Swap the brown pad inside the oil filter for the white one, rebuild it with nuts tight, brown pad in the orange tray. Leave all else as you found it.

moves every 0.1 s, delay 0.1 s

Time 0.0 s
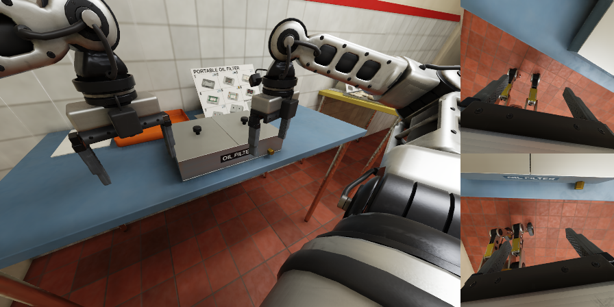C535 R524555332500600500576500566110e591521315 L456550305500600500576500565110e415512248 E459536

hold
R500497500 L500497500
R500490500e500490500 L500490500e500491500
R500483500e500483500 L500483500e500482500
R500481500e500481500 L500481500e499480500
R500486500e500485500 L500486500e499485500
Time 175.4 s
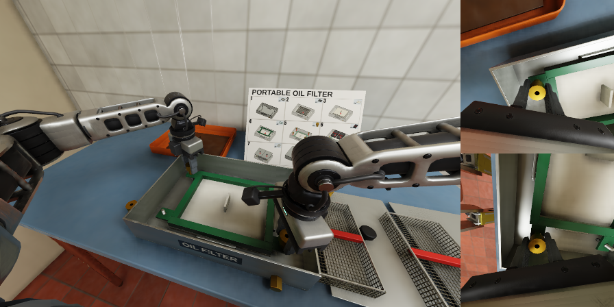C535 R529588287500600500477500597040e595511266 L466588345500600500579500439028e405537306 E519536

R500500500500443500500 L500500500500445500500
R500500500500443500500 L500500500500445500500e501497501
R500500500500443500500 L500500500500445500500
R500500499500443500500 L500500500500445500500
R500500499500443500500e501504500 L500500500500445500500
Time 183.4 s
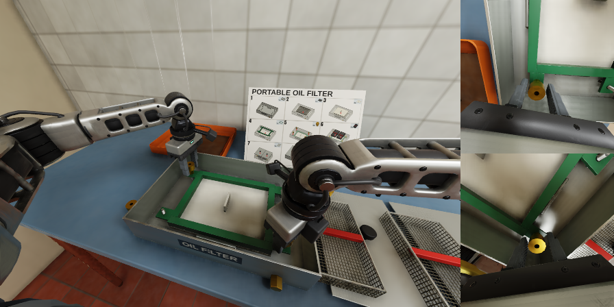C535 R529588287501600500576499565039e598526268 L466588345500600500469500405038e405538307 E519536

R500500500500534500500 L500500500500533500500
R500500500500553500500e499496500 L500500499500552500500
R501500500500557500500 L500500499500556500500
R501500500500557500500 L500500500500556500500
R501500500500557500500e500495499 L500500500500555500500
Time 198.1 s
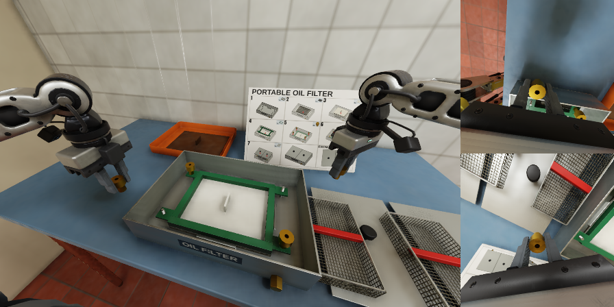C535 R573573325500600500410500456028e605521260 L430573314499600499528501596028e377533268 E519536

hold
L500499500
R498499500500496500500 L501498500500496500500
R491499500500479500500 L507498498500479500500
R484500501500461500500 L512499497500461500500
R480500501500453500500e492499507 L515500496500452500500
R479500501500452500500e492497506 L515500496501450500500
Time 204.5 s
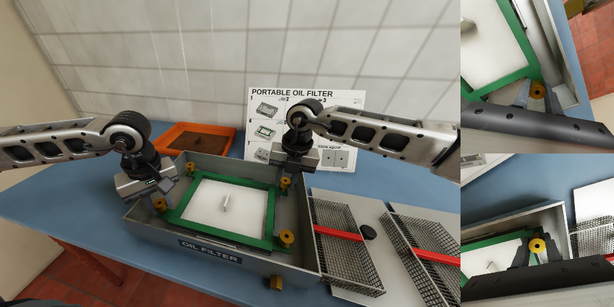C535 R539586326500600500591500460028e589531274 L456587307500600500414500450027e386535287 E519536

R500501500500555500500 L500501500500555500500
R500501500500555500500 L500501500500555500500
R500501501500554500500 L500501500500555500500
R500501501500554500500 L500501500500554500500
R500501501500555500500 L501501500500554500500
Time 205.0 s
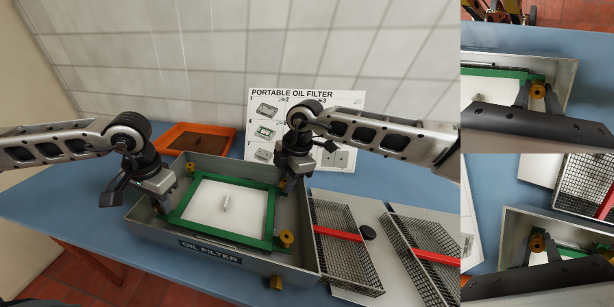C535 R539587326500600500512500401028e590530274 L456587307500600500413500550027e386535287 E519536

R500501501500555500500e499495500 L501501500500555500500
R500501501500555500500 L501501500500555500500e500498501
R500501501500554500500 L501501500500555500500
R500501501500554500500 L501501500500555500500
R500501501500555500500 L501501499500555500500
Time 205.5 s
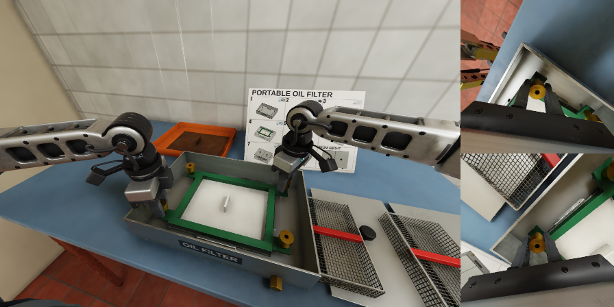C535 R539587326500600500427500431027e590528274 L456587307500600500488500599027e386536288 E519536

R500501501500555500500 L501501499500555500500
R500501501500555500500 L501501499500555500500
R500501501500554500500 L501501499500555500500
R501501501500554500500e499500500 L501501499500554500500e499497499
R501501501500555500500 L501501499500554500500
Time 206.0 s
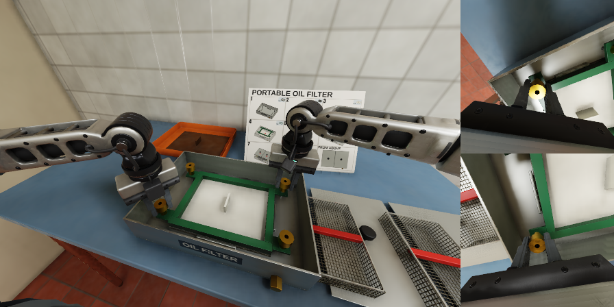C535 R539587326500600500404500528027e589527274 L456587307500600500580500560027e386536288 E519536

R501501501500555500500 L500501499500555500500
R501501501500555500500 L500501498500555500500
R501501501500555500500 L500501498500555500500
R501501501500555500500 L500501498499555500500
R501501500500554500500 L500501499499555500500
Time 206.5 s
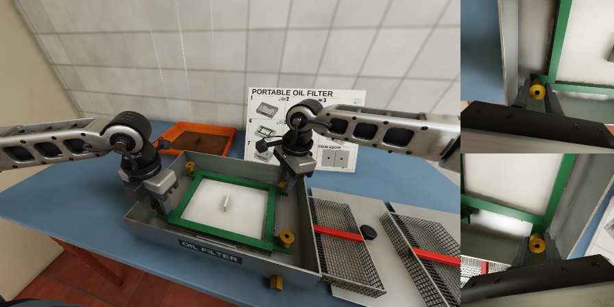C535 R539587326500600500476500597027e589526274 L456587307500600500592500462027e386535287 E519536

R501501500500551500500 L500501499500551500500
R501501500500532500500 L500501499500531500500
R501501500500511500500 L500501499499511500500
hold
hold
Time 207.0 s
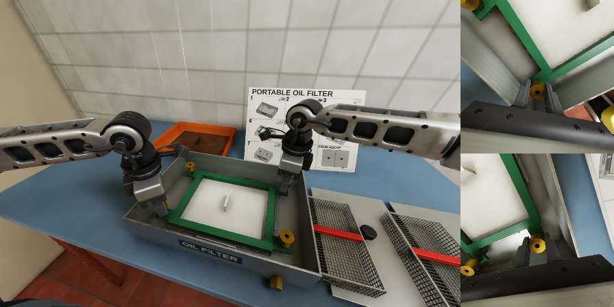C535 R539587326500600500544500590027e589525274 L456587307500600500546500411027e386536287 E519536

R501501500500476500515 L500501499500476500515
R501501500500451500512 L500501499500453500512e499497500
R500501500500443500500 L500501500500445500500
R499500501500443500500 L500500501500445500500
R499500501500442500500 L500500500499446500500
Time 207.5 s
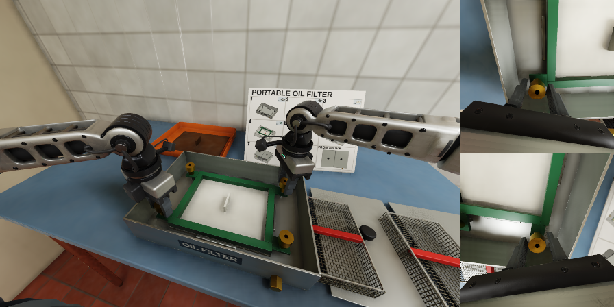C535 R539588326500600500477500597039e589526274 L456588307500600500591500458039e386535287 E519536

R500500500500442500500 L501499500500446499500
R500500500500443500500 L501499500500445500500
R500500500500443500500 L500500500500445500500
R500500500500443500500 L500501501500445500500
R500500500500443500500e501502499 L500500500500445500500e499497499
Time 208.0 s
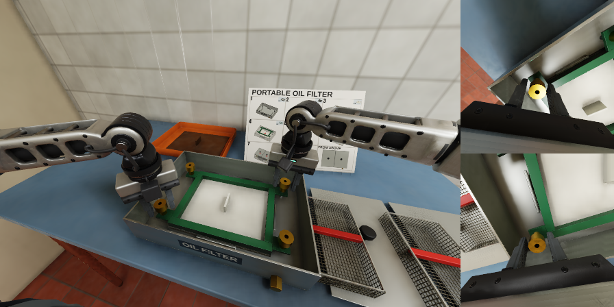C535 R539588326500600500403500524039e589528274 L456588306500600500582500557039e386536287 E519536

R500500500500442500500 L500500500500446500500
R500500500500442500500 L500500500500446500500
R500500500500443501500 L500500500500445500500
R500500500500443501500 L500500500500445500500
R500500500500443500500 L500500500500446500500
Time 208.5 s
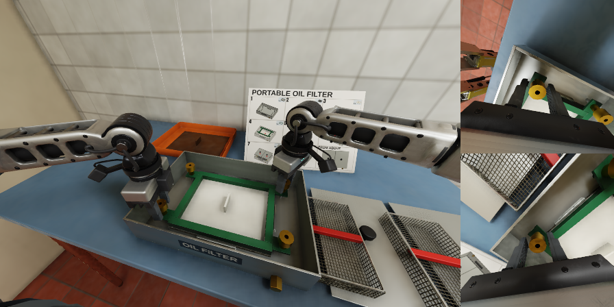C535 R539588326500600500434500425039e590530274 L456588307500600500492500600039e386536287 E519536

R500500500500443500500 L500500500500446500500
R500500500500443500500 L500500500500445500500
R500500500500443500500 L500500500500445500500e499497501
R500500500500442500500 L500500500500446500500
R500500500500442500500 L500500500500446500500
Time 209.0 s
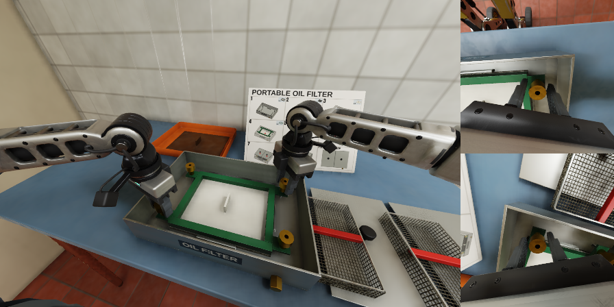C535 R539587326500600500536500407039e590531274 L456588307500600500410500544039e386536287 E519536

R500500500500443500500 L500500500500445501500
R500501500500443500500 L500500500500445501500
R500501500500443500500 L500500500500446500500
R500500500500443500500 L500500500500446500500
R500499500500443500500 L500500500500445500500
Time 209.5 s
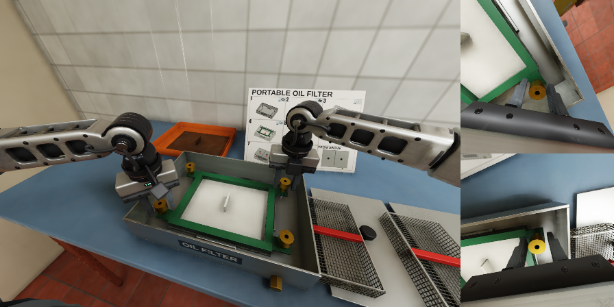C535 R539588326500600500598500478039e590532274 L456587307500600500411500454039e386536288 E519536

R500500500500450500461 L500500500500453500461
R500500500500491500500e499496500 L500500500500491500500e499497500
R500500500500534500500 L500500500500533500500
R501500500500554500500 L500500500500552500500
R500500500500558500500 L500500500500555500500
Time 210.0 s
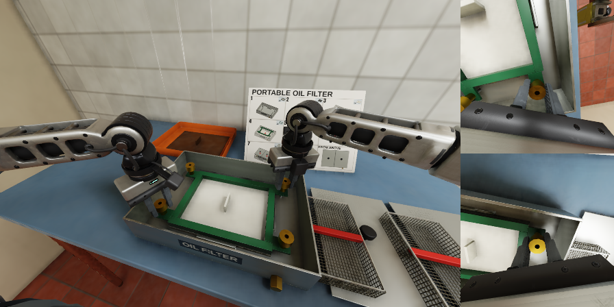C535 R539587326500600500600500505027e590531274 L456587307500600500426500433029e386535288 E519536

R500500500500558500500 L500500500500555500500
R500500500500557500500 L500500500500554500500
R500500500500557500500 L500500500500554500500
R500500500500557500500e500500499 L500500500500555500500e500497500
R500500500500557500500 L500500500500555500500
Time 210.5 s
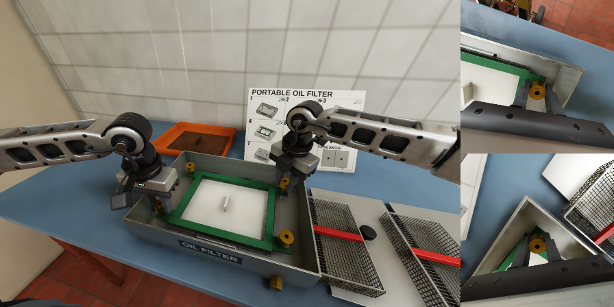C535 R539587326500600500550500414027e590531274 L456587307500600500405500530029e386536287 E519536

R500500500500558500500e499495500 L500500500500555500500
R500500500500558500500 L501500500500555500500e499500500
R500500501500557500500 L501500500500554500500
R500500501500557500500 L501500500500554500500
R500500501500558500500 L501500500500555500500
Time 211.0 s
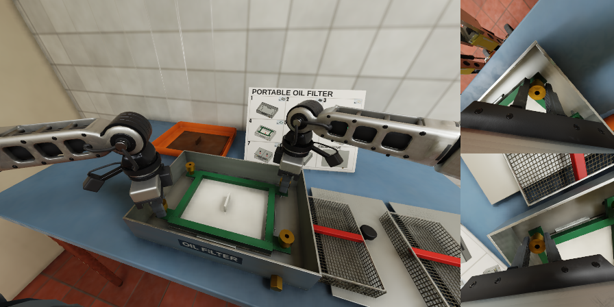C535 R540587326500600500456500410027e590529274 L456587307500600500468500595029e386535287 E519536

R500500501500558500500 L501500500500555500500
R500500501500557500500 L501500499500555500500
R500500501500557500500 L501500499500555500500
R500500501500558500500 L501500499500555500500e500498501
R500500501500558500500 L501500499500555500500
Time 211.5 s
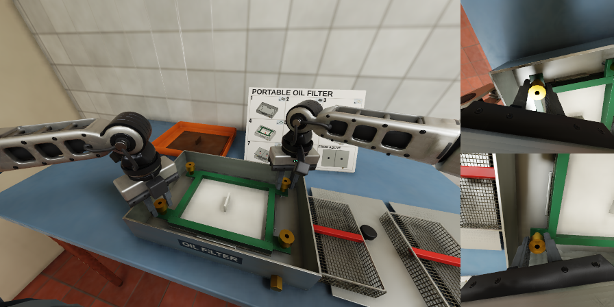C535 R539587325500600500400500508027e589528274 L456587307500600500573500568029e386536287 E519536

R500500501500557500500 L501500499500555500500
R501500501500557500500 L500500499500555500500
R501500501500558500500 L500500499500555500500
R501500501500558500500 L500500499500554500500
R501500501500557500500 L500500499500554500500
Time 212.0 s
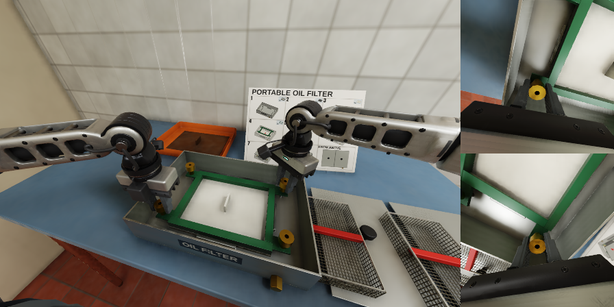C535 R539588325500600500452500588027e589527274 L456587307500600500598500481029e386536287 E519536

R501500501500557500500 L500500499500555500500e500498501
R501500501500554500500 L500500499500551500500
R501500501500534500500 L500500499500532500500
hold
hold
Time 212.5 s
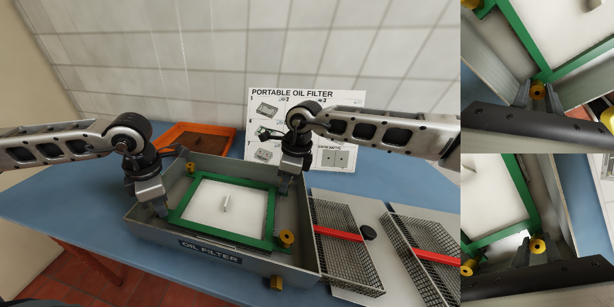C535 R539588326500600500543500590027e589525274 L456587307500600500546500411029e386535287 E519536

L500500499500500500500
R501500500500496500514 L500500499500496500514
R501500500500476500512 L500500499500477500510
R501500500500454500500 L500500500500456500500
R500500500500444500500 L499500500500447500500
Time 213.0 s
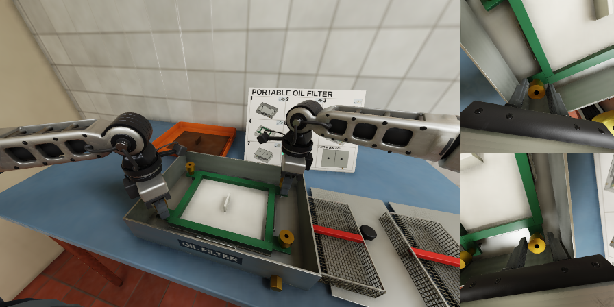C535 R539587326500600500529500596040e589526274 L456587306500600500558500419039e386536287 E519536

R500500500500443500500 L499500501500445500500
R500500500500443500500 L500500500500445500500e500498501
R500500500500443500500 L501500500500445500500
R500500500501442500500 L501500500500446500500
R500501500501442500500 L500500500500446500500
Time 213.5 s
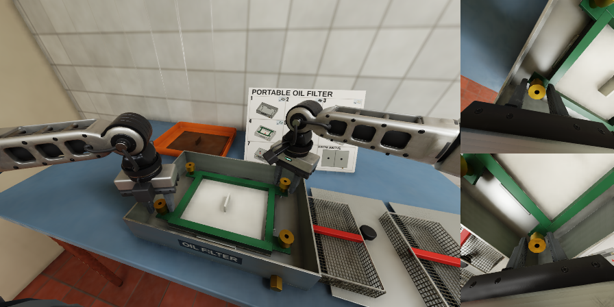C535 R539587326500600500430500571039e589528274 L456587307500600500600500508039e386535287 E519536

R500501500500443500500 L499500500500445500500
R500500500500443500500 L500500500500445500500
R500499500500443500500e501501499 L500500500500445500500e500497500
R500500500500443500500 L500500500500446500500
R500500500500443500500 L500500500500446500500
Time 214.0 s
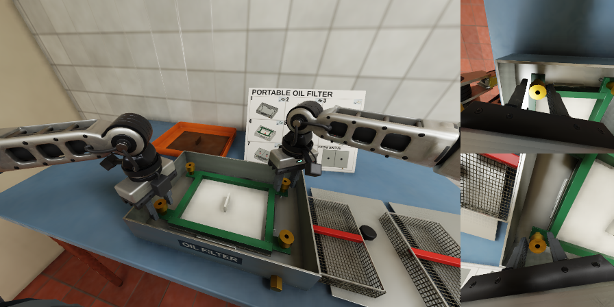C535 R539588326500600500408500460039e590529274 L456588307500600500534500594039e386536287 E519536

R499500500500442500500 L500500500500445500500
R500500500500442500500 L500500500500445500500
R500500500500443500500 L500500500500446500500
R500500500500443500500 L500500500500446500500
R500500500500443500500 L500500500500445500500
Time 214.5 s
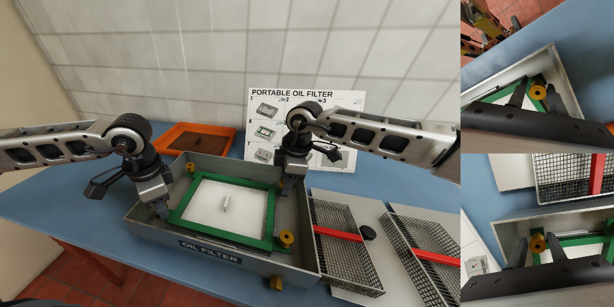C535 R539588326500600500494500400039e590531274 L456588307500600500436500577039e386536287 E519536

R500500500500443500500 L500500500500445500500e500498501
R500500500500443500500 L500500500500445500500
R500500500500443500500 L500500500500445500500
R500500500500442500500 L500500500500446501500
R500500500500442500500 L500500500500446501500
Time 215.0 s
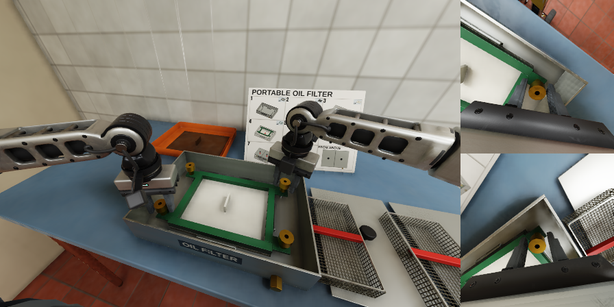C535 R539588326500600500586500448039e590532274 L456588307500600500401500483039e386536287 E519536

R500500500500443500500 L500500500500445500500
R500500500500443500500 L500500500500445500500
R500500500500451500461 L500500500500453500461
R500500500500491500500 L500500500500492500500
R500500500500534500500e499495500 L500500500500533500500e499496500
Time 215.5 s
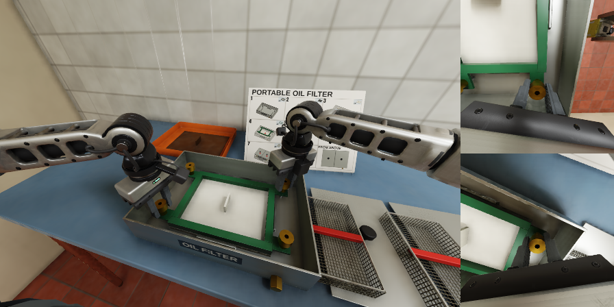C535 R539588326500600500592500539027e590533274 L456588307500600500452500412029e386536288 E519536

R500500500500554500500 L500500500500551500500
R500500500500558500500 L500500500500555500500
R500500500500557500500 L500500500500555500500
R500500500500557500500 L500500500500555500500
R500500500500558500500 L500500500500555500500
